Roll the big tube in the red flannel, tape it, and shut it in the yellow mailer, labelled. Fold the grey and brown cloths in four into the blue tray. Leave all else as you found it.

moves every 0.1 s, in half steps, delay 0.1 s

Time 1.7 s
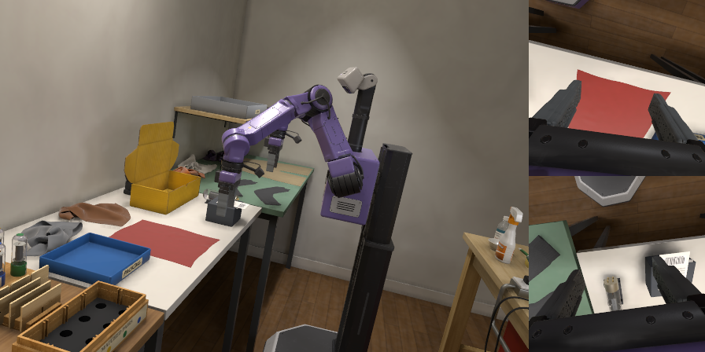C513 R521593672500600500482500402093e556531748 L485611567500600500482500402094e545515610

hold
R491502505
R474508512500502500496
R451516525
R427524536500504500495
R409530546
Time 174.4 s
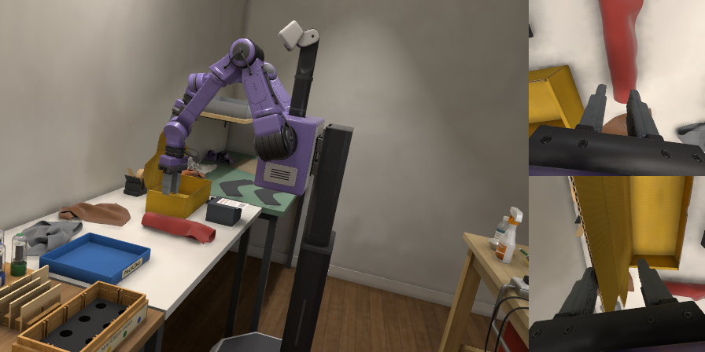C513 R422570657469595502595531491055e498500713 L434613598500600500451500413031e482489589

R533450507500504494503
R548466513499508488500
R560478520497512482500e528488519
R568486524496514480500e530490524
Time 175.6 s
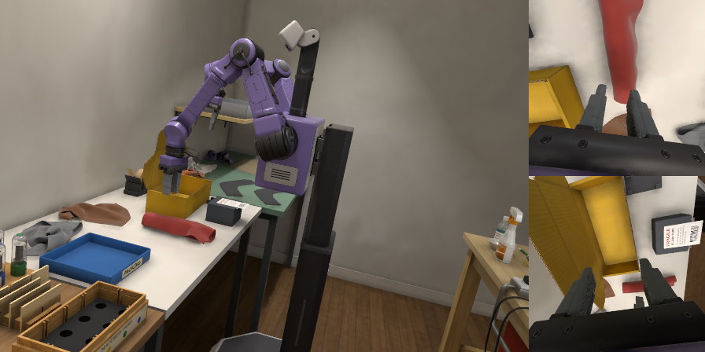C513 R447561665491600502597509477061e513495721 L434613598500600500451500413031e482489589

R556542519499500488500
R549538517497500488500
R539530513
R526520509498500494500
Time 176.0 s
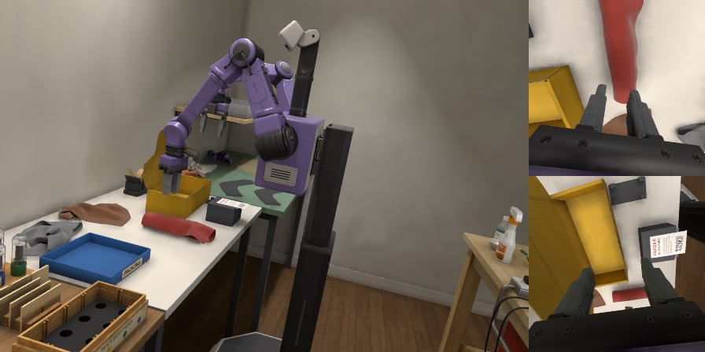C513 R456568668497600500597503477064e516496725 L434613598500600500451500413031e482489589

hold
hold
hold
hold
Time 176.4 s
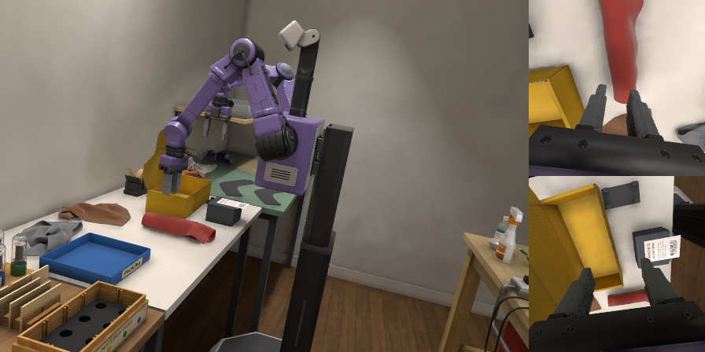C513 R459570669500600500597500477064e517497727 L434613598500600500451500413031e482489589

L487496498504498501500
L472492496508498500497
L450486492516494499500
L433482491521494500500
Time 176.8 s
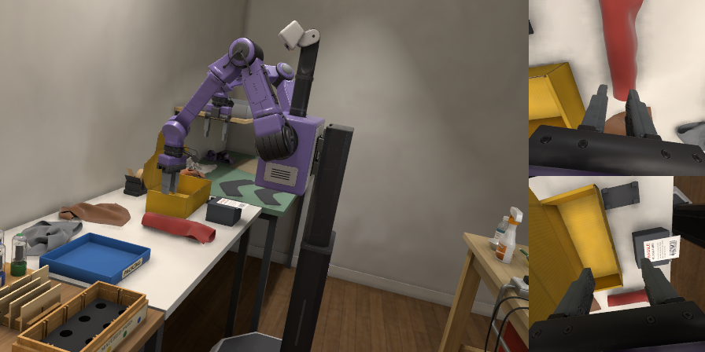C513 R459570669500600500597500477064e517497727 L432612598500600502451502413028e481489587

L419478488525492501500
L415476488527492500500
L413476486527490500500
L413476488527490500500
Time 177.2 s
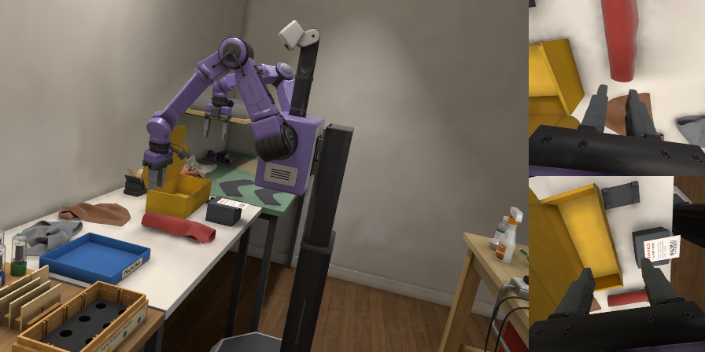C513 R459570669500600500597500477064e517497727 L419608596500599517455515412028e473491574

L415478496527490500500
L417480508527490498500
L420484526527490498500
L423488542524488497497
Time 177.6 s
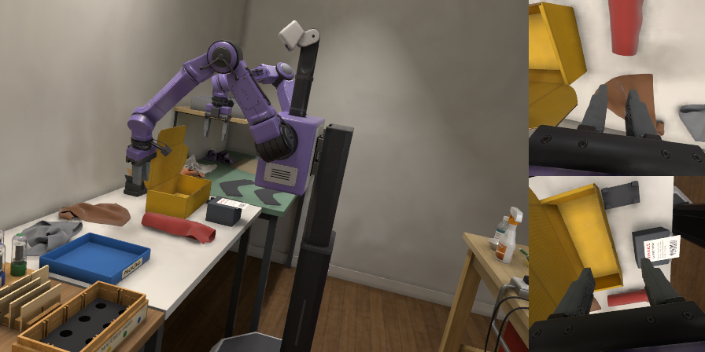C513 R459570669500600500597500477064e517497727 L408605596499596529459526412028e468494566

L427492555524486495500
L428492561524486495500
L429492563525486495500
L426492561525486495500
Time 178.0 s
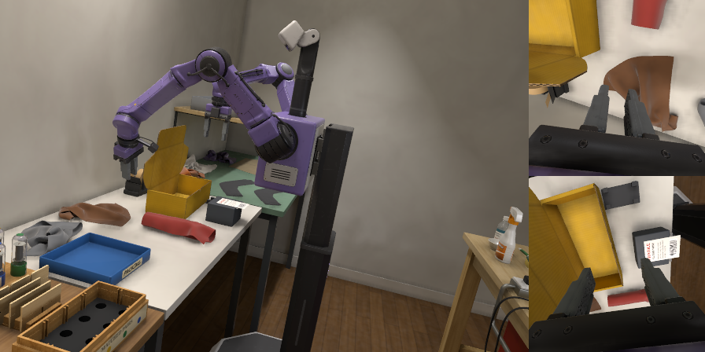C513 R459570669500600500597500477064e517497727 L396604604499591541466538414025e460501563

L426492561525486495500e456558505
L426492561525486495500e457560511
L427492563525488495500
L429492565525488495500
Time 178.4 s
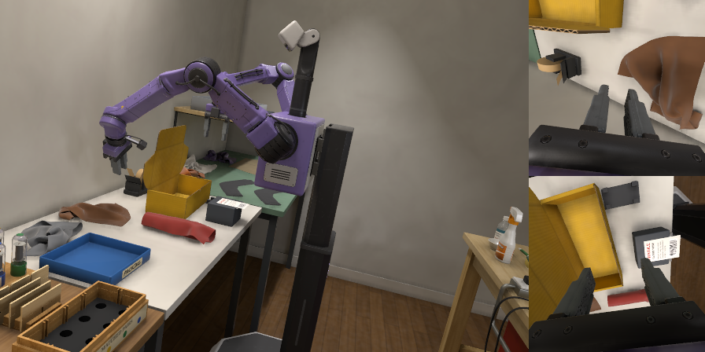C513 R459570669500600500597500477064e517497727 L383603614499584554475552418025e452512564

L434494565524488495500
L443496567522488496500
L464502575
L485508582
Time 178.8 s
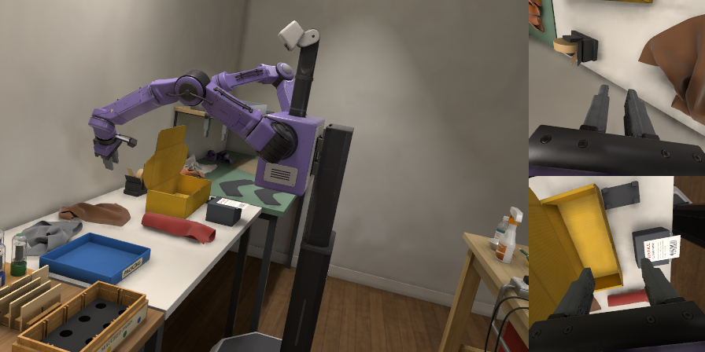C513 R459570669500600500597500477064e517497727 L374602624498578563481561423025e447522567

L501514589
L508516591
L511516593
L512518590
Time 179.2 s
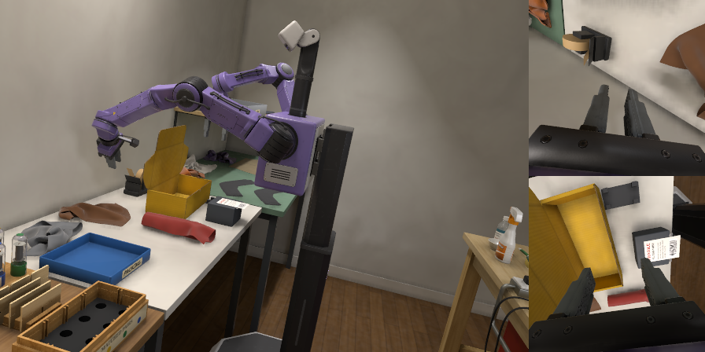C513 R459570669500600500597500477064e517497727 L374604636498577564481562424025e446525572

L510518591
L512518588
L510516589
L511516586
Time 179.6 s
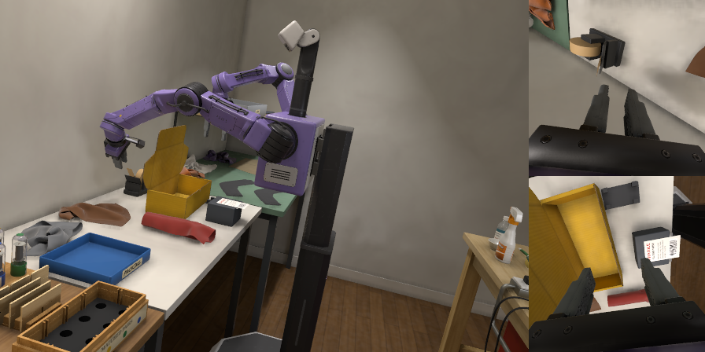C513 R459570669500600500597500477064e517497727 L376607650498577564481562424025e446529581

L510514576
L508512562
L506508540
hold
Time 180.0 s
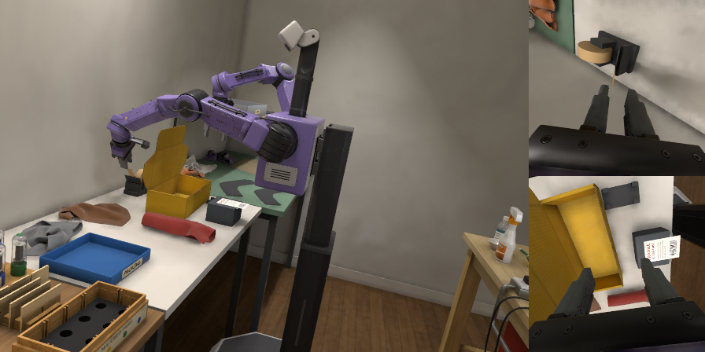C513 R459570669500600500597500477064e517497727 L377609661498577564481562424025e446534588

hold
hold
hold
L501504504
L500508506
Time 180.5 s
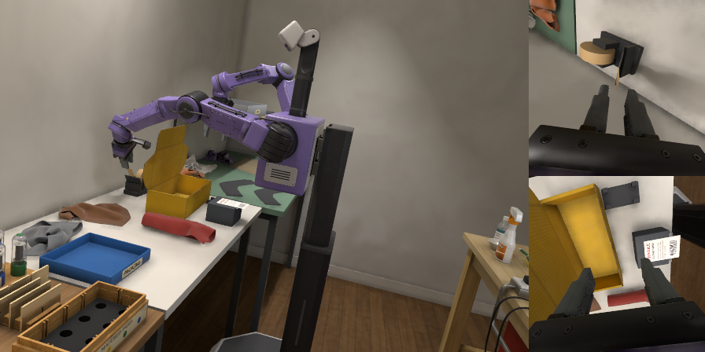C513 R459570669500600500597500477064e517497727 L377610663498577564481562424025e447536590

L503514512
L505520515
L506524519
L506526519500500500497
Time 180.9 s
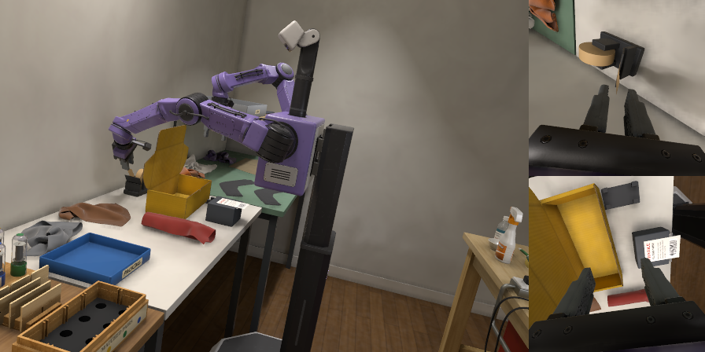C513 R459570669500600500597500477064e517497727 L378612665498577564481562424025e447537591

L504526520
L506526519
L503522518
L504518513
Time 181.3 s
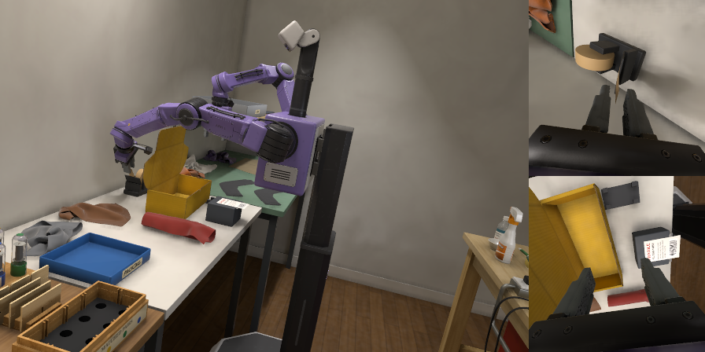C513 R459570669500600500597500477064e517497727 L378616668498577564481562424022e447541593

hold
L501504504
hold
hold
L500500500
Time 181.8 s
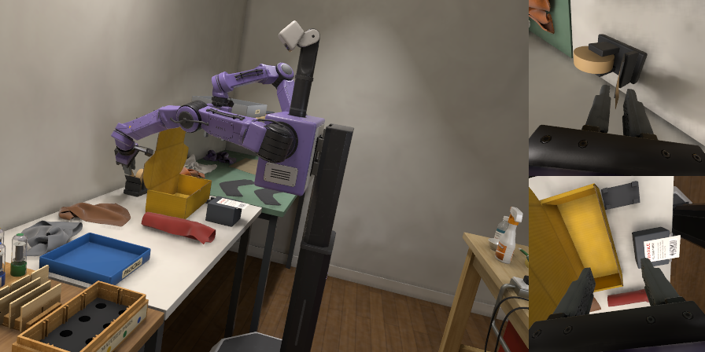C513 R459570669500600500597500477064e517497727 L379617669498577564481562424022e447543594

hold
L500500500500500500494
hold
L500500500500500500494
L500500500500500500494
hold
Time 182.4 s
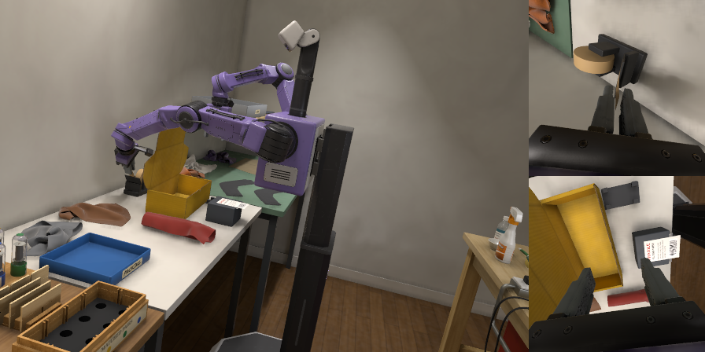C513 R459570669500600500597500477064e517497727 L379617669498577564481562424013e447544594

L500500500500500500497
hold
L500500500502500499497
hold
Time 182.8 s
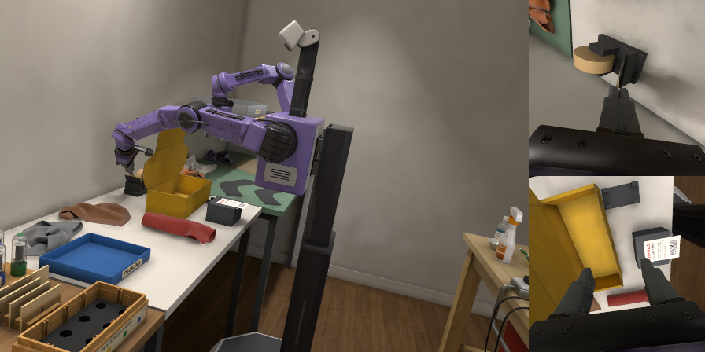C513 R459570669500600500597500477064e517497727 L379617669498577564481562424001e447544594

hold
L500500500500500500504
hold
hold
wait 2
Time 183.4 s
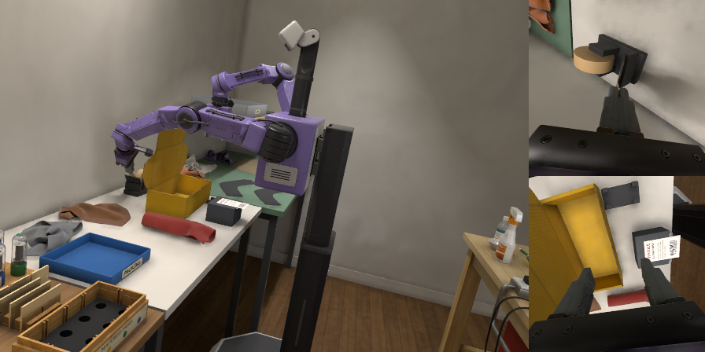C513 R459570669500600500597500477064e517497727 L379618669498577564481563424002e447544594

L501498502496500501500
L501496504494500502500
L502496508488500503500
L503494510485500505500
L503494512482500503500
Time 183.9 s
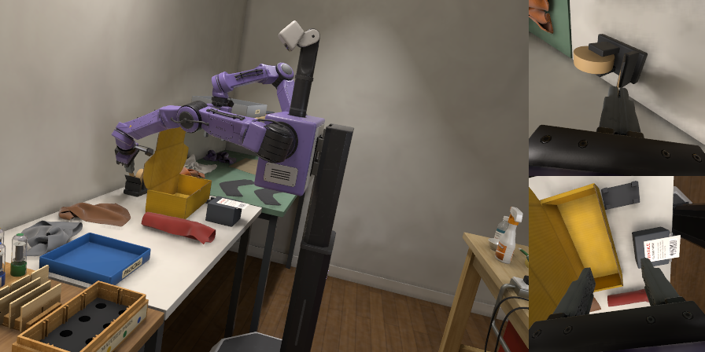C513 R459570669500600500597500477064e517497727 L379617670497579562481560422002e448543596

L503492512482500503500
L503492512485500505500
L503490510488500503500
L503486510492500502500
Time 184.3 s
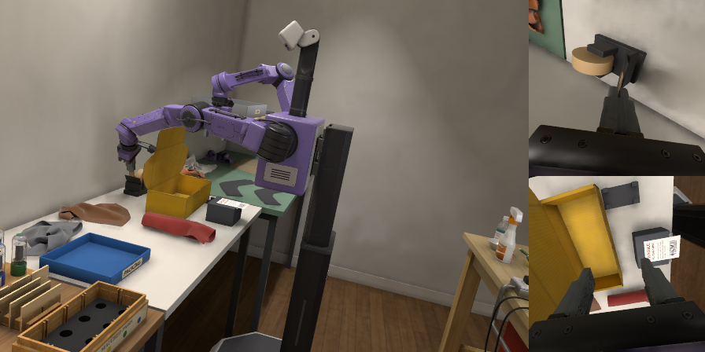C513 R459570669500600500597500477064e517497727 L379616671496583555480553418002e449544599

L502484508
L502480506
L501480502502500499500
L501480498504500499500
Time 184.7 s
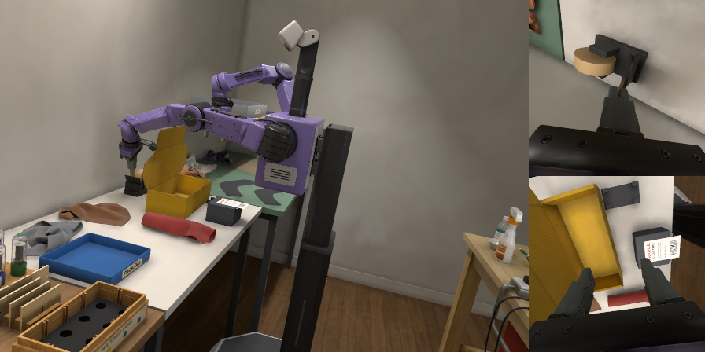C513 R459570669500600500597500477064e517497727 L380615673495585552480550416002e450544601

L501480496506500498500
L500478492506500500500
L500478492506500500500
L499478490506500498500
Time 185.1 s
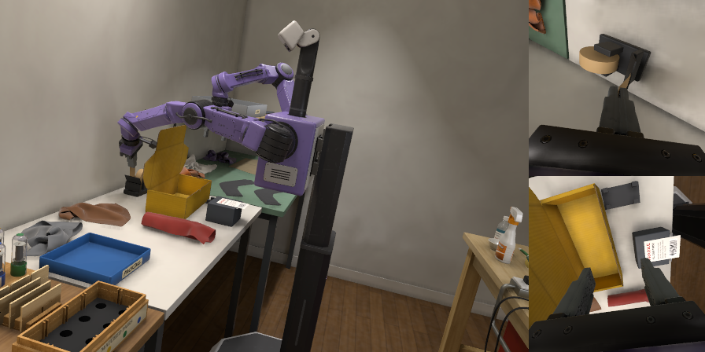C513 R459570669500600500597500477064e517497727 L380612673495584554480552417002e450541600

L499482490506500498500
L499484490508500498500
L498484492
L498486492508500498500
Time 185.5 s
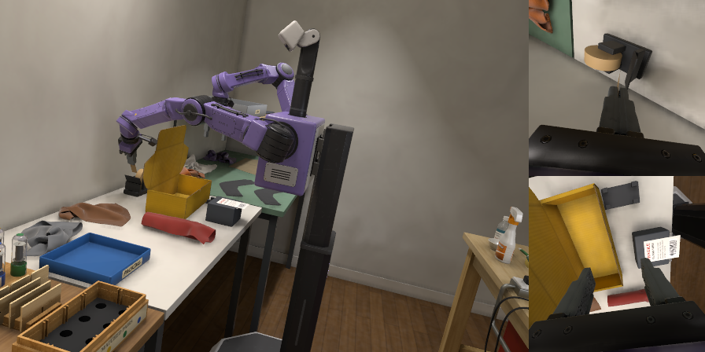C513 R459570669500600500597500477064e517497727 L379609671496582557480555419002e449538598

L500486492
L500488492506500498500
L498488494
hold
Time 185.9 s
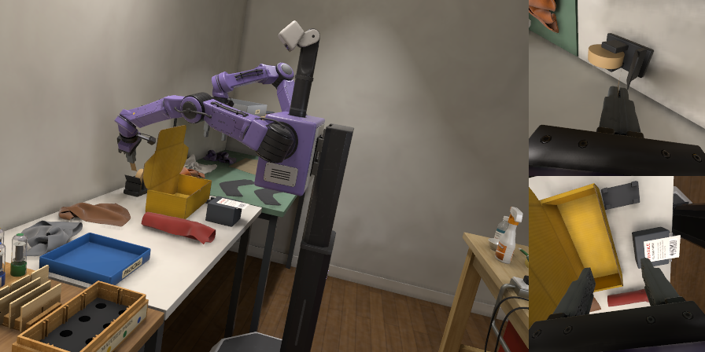C513 R459570669500600500597500477064e517497727 L379607670496580559481558421002e449536596

L499496498
hold
hold
hold
L497498484
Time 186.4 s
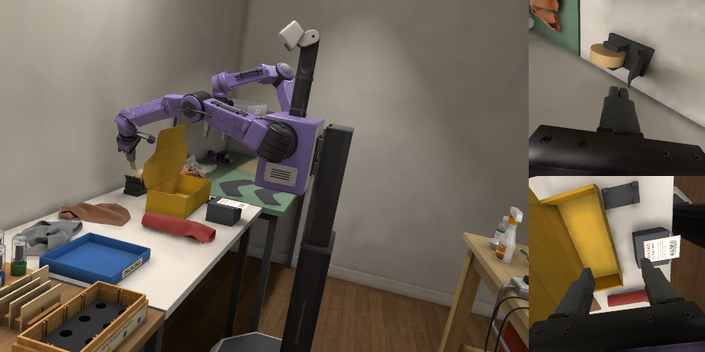C513 R459570669500600500597500477064e517497727 L379606670497580560481559421002e449535595

L496496466
L492492438e496462466
L490488415e495454454
L487486400e492454446
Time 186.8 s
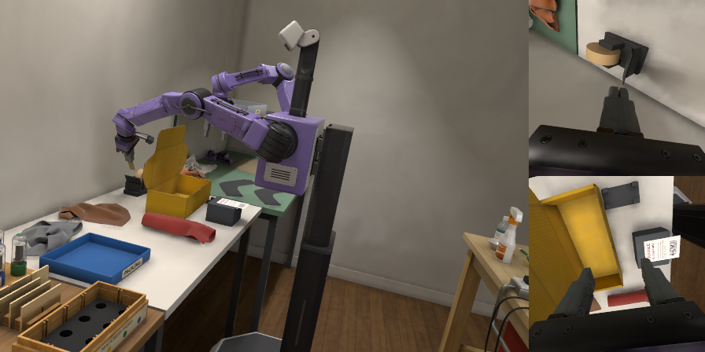C513 R459570669500600500597500477064e517497727 L378605664496580560481559421002e448533592

L488484395e494456439
L487486393e496462437
L489486393e496466437
L493488393e498468436
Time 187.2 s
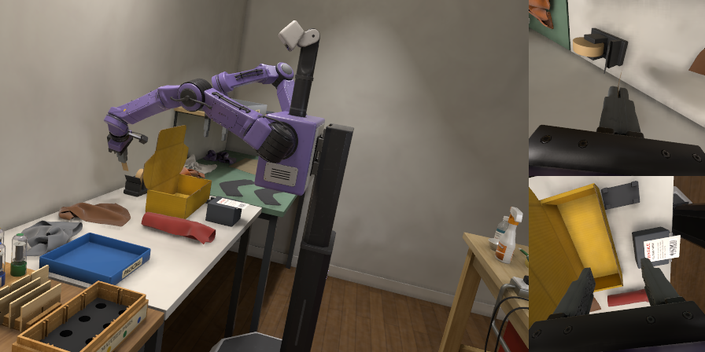C513 R459570669500600500597500477064e517497727 L376603646496580560481559421002e447524581

L498490394502500499500e501470433
L504492394e503470432
L508494393e502474430
L510494393501502498500e507476431
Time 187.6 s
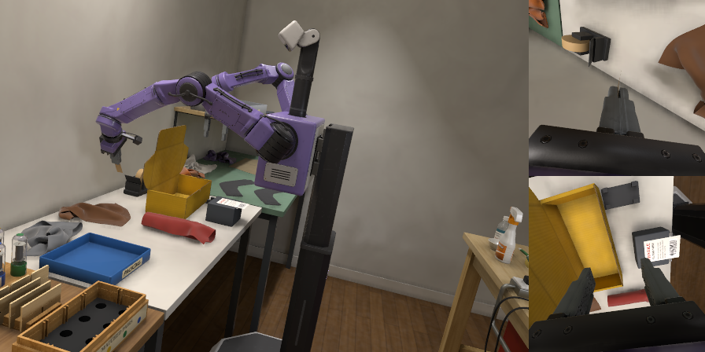C513 R459570669500600500597500477064e517497727 L376601632496579561481559422002e448521573

L512496392503502497500e509480431
L512496392
L512498394504500499500
L517498397
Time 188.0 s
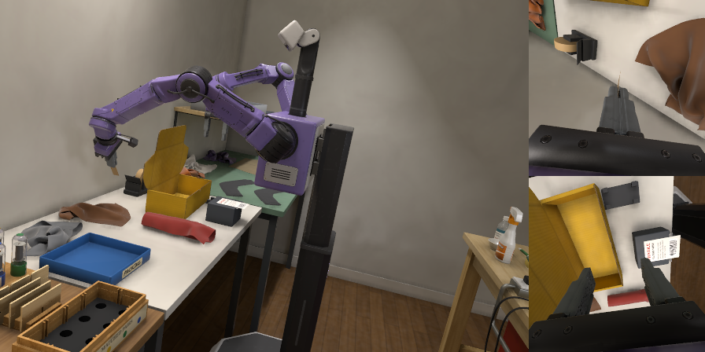C513 R459570669500600500597500477064e517497727 L377601615497578562481561423002e449517563

L525500401504498499500
L540506409506498498500
L557510418508496498500
L570514425510496497500
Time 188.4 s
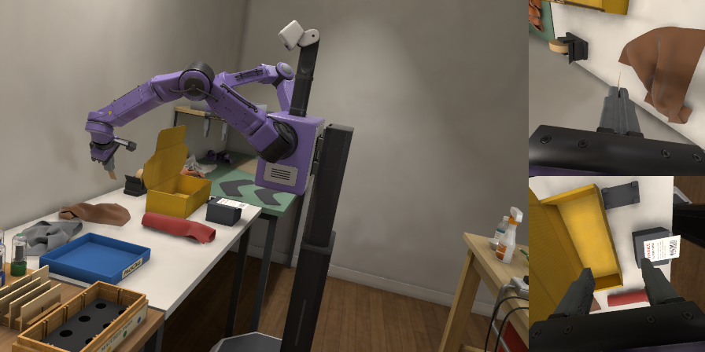C513 R459570669500600500597500477064e517497727 L381601600497577564482563424002e452514552

L576514427512496497500
L579516429512496497500
L579516429512496497500
L578518433512496497500e548492429
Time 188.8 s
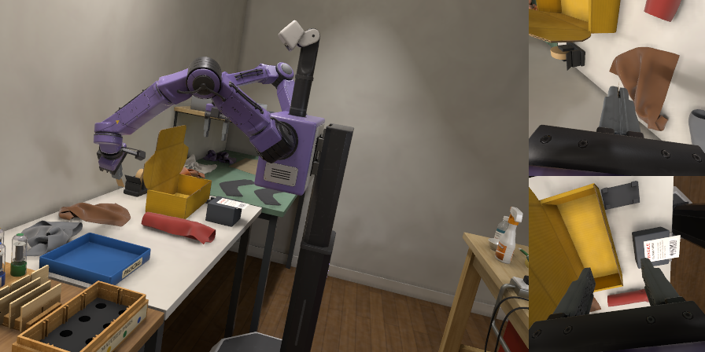C513 R459570669500600500597500477064e517497727 L392603589496573568485567427002e458511539

L579520435512496497500
L583524442513498496500
L587528449515498495500
L591532454517500495500
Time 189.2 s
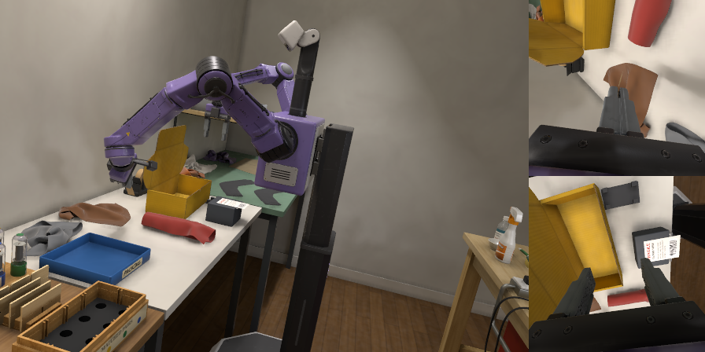C513 R459570669500600500597500477064e517497727 L405606579495568573487572432002e466510528

L591534456517500495500
L589536457518500497500
L590536459518502497500
L590536459518502497500
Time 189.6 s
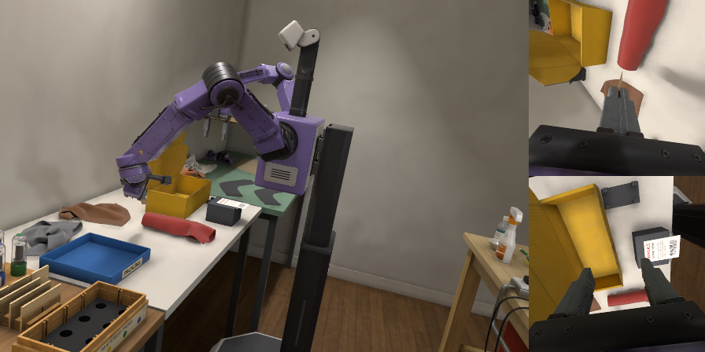C513 R459570669500600500597500477064e517497727 L418611572496562579489578438002e473513517

L590534459517502495500e530518466
L579528464515500495500e514508485
L562522471512500497500e502500499
L539514482508500498500e497498503
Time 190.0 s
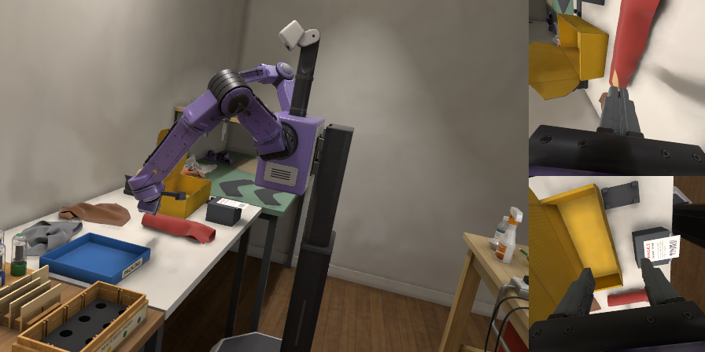C513 R459570669500600500597500477064e517497727 L433617565497554584491584446002e479517511

L520508490e495500504
hold
hold
hold
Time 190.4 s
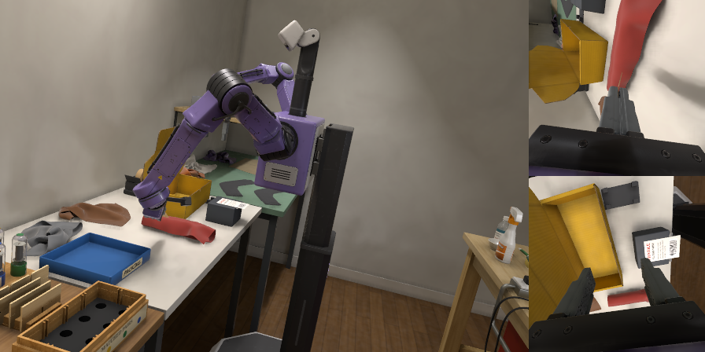C513 R459570669500600500597500477064e517497727 L435618564498552585491585448002e478517511

hold
Re496508507
Re483528522
Re472548538
Re464566546
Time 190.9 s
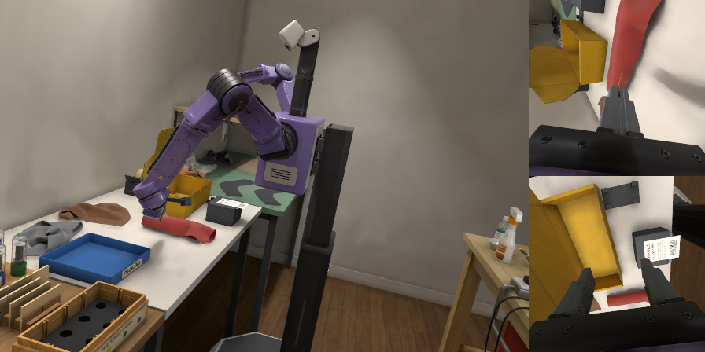C513 R459570669500600500597500477064e516498728 L435618564498552585491585448002e478516511

Re460574547
Re459580544
Re461578537
Re461578530
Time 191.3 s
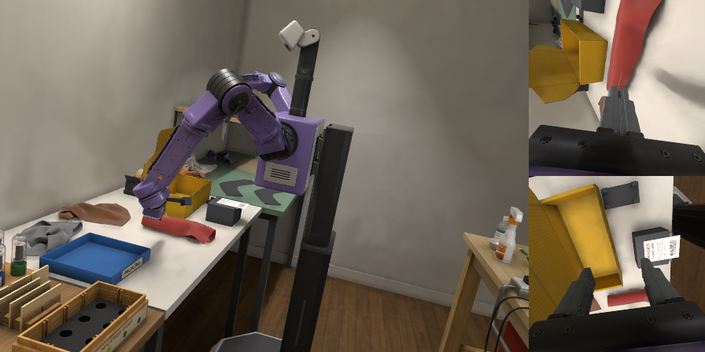C513 R459570669500600500597500477064e511508735 L435618564498552585491585448002e478516511

R498504494e461566518
R496512480e461546503
R492526461500498500500
R490540438
